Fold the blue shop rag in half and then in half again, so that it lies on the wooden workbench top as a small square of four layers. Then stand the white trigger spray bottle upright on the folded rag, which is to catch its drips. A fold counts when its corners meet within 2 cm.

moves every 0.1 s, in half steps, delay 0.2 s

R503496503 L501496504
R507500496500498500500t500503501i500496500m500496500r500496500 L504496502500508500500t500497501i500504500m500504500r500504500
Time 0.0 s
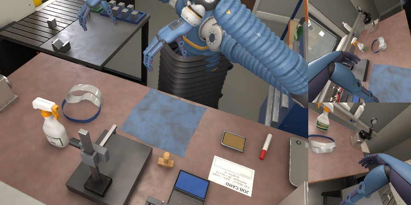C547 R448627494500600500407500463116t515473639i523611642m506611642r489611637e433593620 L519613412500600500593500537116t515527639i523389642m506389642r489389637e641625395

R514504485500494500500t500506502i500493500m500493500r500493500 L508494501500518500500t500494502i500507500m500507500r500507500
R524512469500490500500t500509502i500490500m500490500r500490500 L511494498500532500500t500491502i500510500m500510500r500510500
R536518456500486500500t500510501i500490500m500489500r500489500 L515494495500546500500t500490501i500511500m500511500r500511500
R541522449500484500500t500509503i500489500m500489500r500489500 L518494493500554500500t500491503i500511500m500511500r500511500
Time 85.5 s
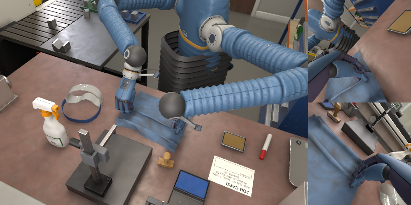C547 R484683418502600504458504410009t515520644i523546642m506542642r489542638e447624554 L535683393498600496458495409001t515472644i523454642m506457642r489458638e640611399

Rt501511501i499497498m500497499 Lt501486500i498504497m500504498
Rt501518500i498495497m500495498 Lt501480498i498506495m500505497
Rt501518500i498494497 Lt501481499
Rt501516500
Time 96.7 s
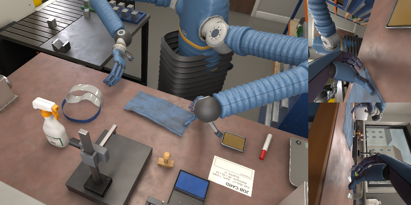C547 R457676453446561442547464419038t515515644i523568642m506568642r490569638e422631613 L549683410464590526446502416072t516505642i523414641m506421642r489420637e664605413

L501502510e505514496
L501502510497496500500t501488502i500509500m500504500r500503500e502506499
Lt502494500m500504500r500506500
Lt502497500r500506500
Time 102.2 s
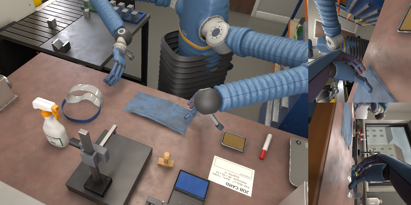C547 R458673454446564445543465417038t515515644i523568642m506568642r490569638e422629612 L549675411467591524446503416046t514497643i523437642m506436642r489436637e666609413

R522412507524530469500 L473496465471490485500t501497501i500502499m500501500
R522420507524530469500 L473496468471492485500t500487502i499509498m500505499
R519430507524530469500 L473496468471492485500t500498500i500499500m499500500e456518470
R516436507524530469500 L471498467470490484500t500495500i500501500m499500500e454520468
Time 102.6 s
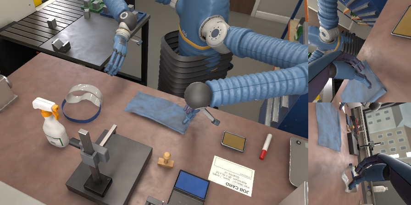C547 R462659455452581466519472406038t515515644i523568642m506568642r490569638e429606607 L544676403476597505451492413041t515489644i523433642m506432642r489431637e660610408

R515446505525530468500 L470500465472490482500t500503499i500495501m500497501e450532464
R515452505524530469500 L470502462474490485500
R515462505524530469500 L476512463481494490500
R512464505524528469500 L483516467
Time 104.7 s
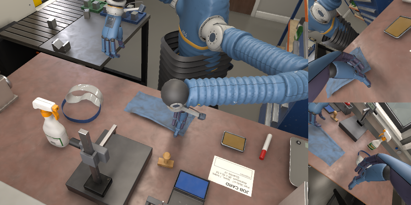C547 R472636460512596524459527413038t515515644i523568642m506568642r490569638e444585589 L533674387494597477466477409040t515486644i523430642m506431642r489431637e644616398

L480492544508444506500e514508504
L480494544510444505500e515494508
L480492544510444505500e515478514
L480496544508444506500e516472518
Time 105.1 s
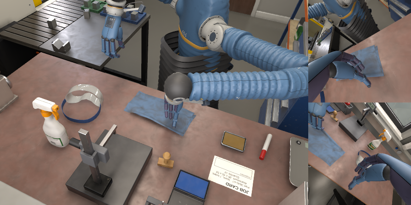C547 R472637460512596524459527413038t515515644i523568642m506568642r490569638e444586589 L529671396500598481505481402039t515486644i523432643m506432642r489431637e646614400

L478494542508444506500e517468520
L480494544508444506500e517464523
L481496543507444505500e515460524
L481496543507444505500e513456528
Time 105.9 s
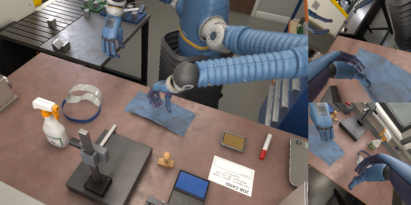C547 R472637460512596524459527413038t515515644i523568642m506568642r490569638e444586589 L520671414504600495577494436039t515486644i523432643m506432642r489431637e653596411

L496528514501484502500
L498520507
hold
hold
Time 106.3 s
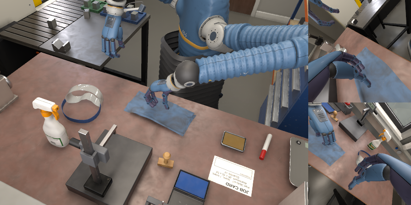C547 R472636460512596524459527413038t515515644i523568642m506568642r490569638e444586589 L518675419503600499589497454039t515486644i523432643m506432642r489431637e653589415

L503494503498500501500
hold
hold
L500514500500502500500
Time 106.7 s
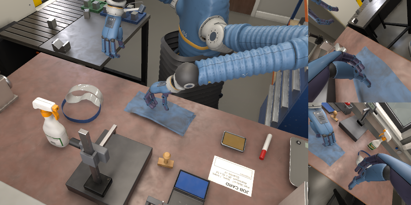C547 R472637460512596524459527413038t515515644i523568642m506568642r490569638e444586589 L518676419503600499589497455039t515486644i523432643m506432642r489431637e653589415

L499530498499504498500
L498532501e482514482
L500522503499502498500e485508486
L500514503e490510488
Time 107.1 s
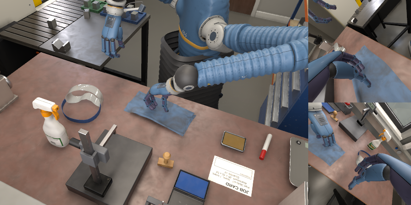C547 R472637460512596524459527413038t515515644i523568642m506568642r490569638e444586589 L518679418503600498589497454039t515486644i523432643m506432642r489431637e652591413

L500510503e491512489
Le492510491
L501504502t500499500i500499500m500499500
hold
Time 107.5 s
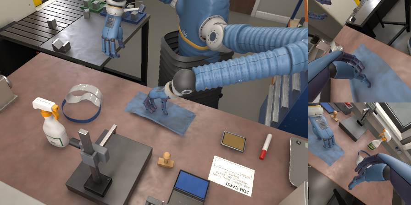C547 R472636460512596524459527413038t515515644i523568642m506568642r490569638e444586589 L517683418503600498588496453039t515486644i523433642m506433642r489431637e650591412

Lt500498500m500498500
hold
Lt500496500i500502500m500503500r500503500
Lt500495500i500504500m500504500r500505500
Lt500495500m500504500
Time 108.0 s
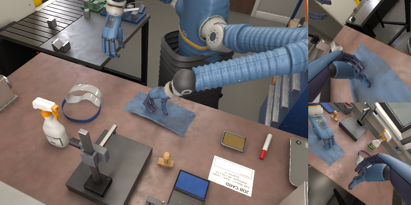C547 R472637460512596524459527413038t515515644i523568642m506568642r490569638e444586589 L517683418503600498588496453039t515486644i523432642m506432642r489431637e650591412

Lt500495500i500504500m500504500r500505500
Lt500501500i500504501m500504501r500505500
Lt500501500m500504501r500505500
Li500504500m500505500r500505500
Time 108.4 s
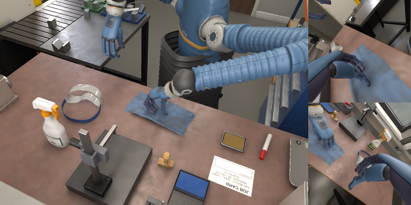C547 R472637460512596524459527413038t515515644i523568642m506568642r490569638e444586589 L517683418504600498588496453032t515484644i523436642m506436642r489436637e650591412

Li500505500m500505500r500505500
Lm500505500r500505500
Li500504500m500505500r500505500
Li500504500m500505500r500505500
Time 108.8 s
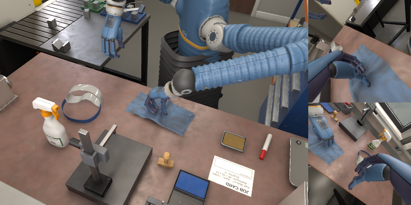C547 R472637460512596524459527413038t515515644i523568642m506568642r490569638e444586589 L517683418504600498588496453028t515485644i523442642m506442642r489443637e650591412

Li500504500m500505500r500505500
Li500504500m500505500r500505500
Li500504500m500505500r500505500
Li500504500m500505500r500505500
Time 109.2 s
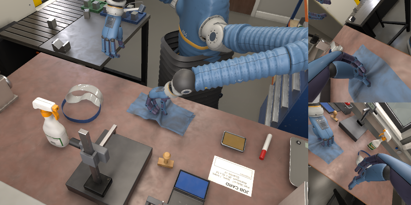C547 R472637460512596524459527413038t515515644i523568642m506568642r490569638e444586589 L517683418504600497588496453022t515484644i523447642m506448642r489449637e650590412

Li500504500m500505500r500505500
Li500504500m500506500r500504500
Li500504500
Li500505500
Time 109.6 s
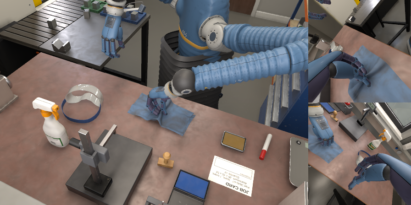C547 R472637460512596524459527413038t515515644i523568642m506568642r490569638e444586589 L517683418504600497588495453016t515484644i523452642m506455642r489456637e650590412

Lt500499500i500503500
Lt500493501i499502499m500502499
Lt500486501i498504497m500503498
Lt501481500i498506496m499504497
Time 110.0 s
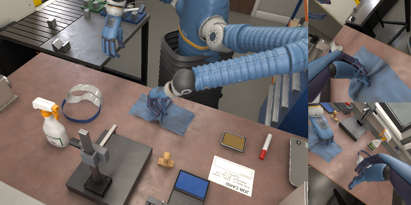C547 R472637460512596524459527413038t515515644i523568642m506568642r490569638e444586589 L517683418504600497588495453011t515484644i523457642m506459642r489458637e650590412

hold
Lt501484500i499505498
Lt501484500
Li498506498
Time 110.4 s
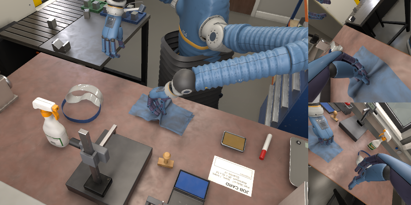C547 R473637460512596524459527413038t515515644i523568642m506568642r490569638e444586589 L517683418504600497588495453003t514478644i522460640m505461641r489458637e650590412

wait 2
L498504504i498506497
L497502505
L497502505
L497502505
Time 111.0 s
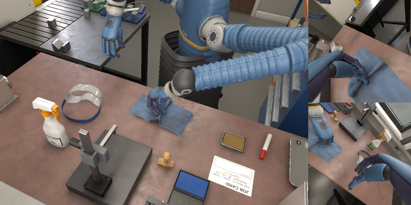C547 R472637460512596524459527413038t515515644i523568642m506568642r490569638e444586589 L517683418504600497588495453003t514478644i522460641m505460641r489458637e650590412

L498496504
L498486504
L500472503i498507497
R501496504 L501458504e505500503
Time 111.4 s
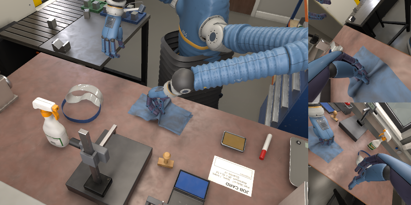C547 R472637460512596524459527413038t515515644i523568642m506568642r490569638e444586589 L516683418504600498588495453002t514477644i522459641m505460641r489458637e649590412

L503452503e504496505
L500450503t501485500e503496503
L492446507e493496501
L484440511e486492499
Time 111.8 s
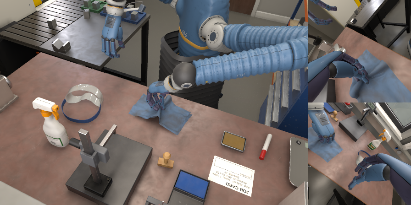C547 R472636460512596524459527413038t515515644i523568642m506568642r490569638e444585589 L516675419503600498588496453002t514476644i522459642m505459641r489458637e651589413

L475426516e477486498
L469416519e475482498
L464414523e469478498
L461418525e462474498
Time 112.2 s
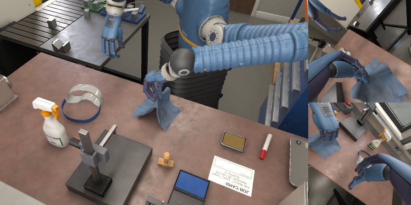C547 R472637460512596524459527413038t515515644i523568642m506568642r490569638e444585589 L512661421504600498588496453002t514476645i522459642m505459641r489458637e650586415

L461430523e462474498
L467446520e465478499
L475460516e472484498
L484472511e479490497
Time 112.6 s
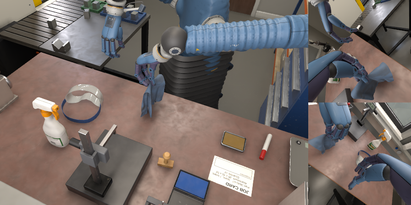C547 R472637460512596524459527413038t515515644i523568642m506568642r490569638e444585589 L504646425504600498588496453002t514476645i522459642m505459642r489458637e643579416

L494484508
L498492504
hold
hold
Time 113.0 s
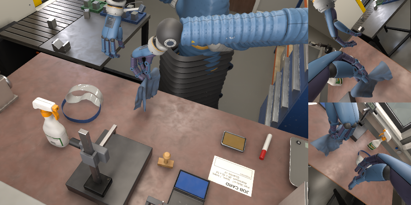C547 R472637460512596524459527413038t515515644i523568642m506568642r490569638e444585589 L501642427504600498588496453002t514476645i522459642m505459642r489458637e640575417

hold
L501496504
hold
hold
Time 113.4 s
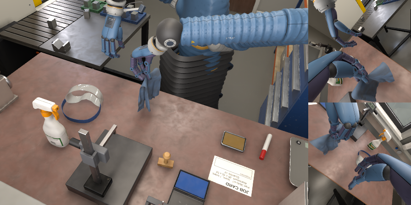C547 R472637460512596524459527413038t515515644i523568642m506568642r490569638e444585589 L501642427503600498588496453002t514476645i522459642m505459642r489458637e639575417

hold
hold
hold
hold
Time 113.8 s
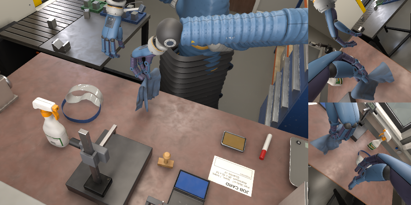C547 R472637460512596524459527413038t515515644i523568642m506568642r490569638e444585589 L501642427503600498588496453002t514476645i522459642m505459642r489458637e639575417

hold
hold
hold
hold
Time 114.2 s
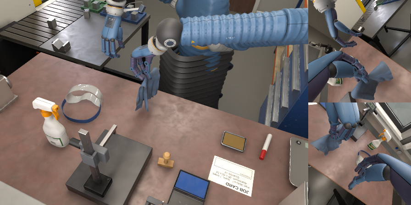C547 R472637460512596524459527413038t515515644i523568642m506568642r490569638e444585589 L501642427503600498588496453002t514476645i522459642m505459642r489458637e639575417

hold
hold
hold
hold
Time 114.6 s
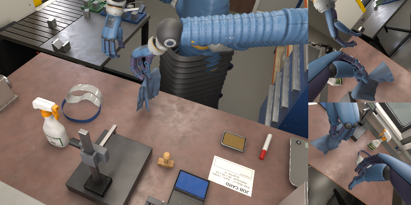C547 R472637460512596524459527413038t515515644i523568642m506568642r490569638e444585589 L501642427503600498588496453002t514476645i522459642m505459642r489458637e639575417

hold
hold
hold
hold
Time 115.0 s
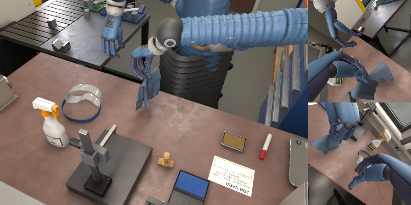C547 R472637460512596524459527413038t515515644i523568642m506568642r490569638e444585589 L501642427503600498588496453002t514476645i522459642m505459642r489458637e639575417

hold
hold
hold
L515506495501500502500
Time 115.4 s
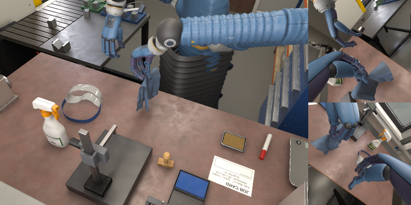C547 R472637460512596524459527413038t515515644i523568642m506568642r490569638e444585589 L501642427503600498588496453002t514476645i522459642m505459642r489458637e639575417

L531518487
L550534478502500506500e549556487
L560542472504502507500e563560493
L566544470506502510500e571560503
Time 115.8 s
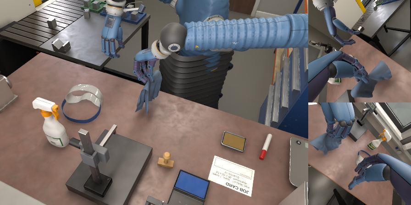C547 R472637460512596524459527413038t515515644i523568642m506568642r490569638e444585589 L505645425502600499588497453002t514476645i522459642m505459642r489458637e643579416

L565542471506500513500e573562508
L562542474506500516500e574566510
L557540475507500518500e569564512
L557540472510500518500e567560516
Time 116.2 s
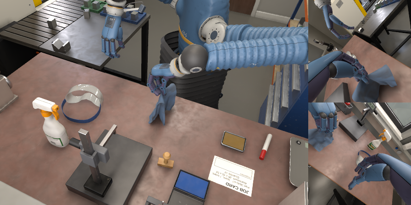C547 R472637460512596524459527413038t515515644i523568642m506568642r490569638e444586589 L517655418493600504588508453002t514476645i522459642m505459642r489458637e659591417

L562546471511500519500e566560522
L568550468511500519500e566560528
L568552468510500521500e560558530
L563550469510500518500
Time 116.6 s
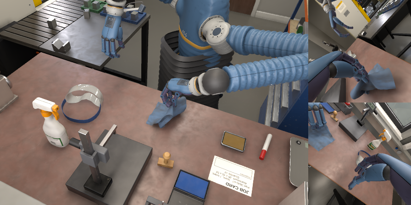C547 R472637460512596524459527413038t515515644i523568642m506568642r490569638e444586589 L529665412478597512585525454002t514476645i522459642m505459642r489458637e674604421

L556544473509500516500e543564519
L547536478506500513500e540578513
L537528484505500509500e529574507
L523518490504500505500e517554501
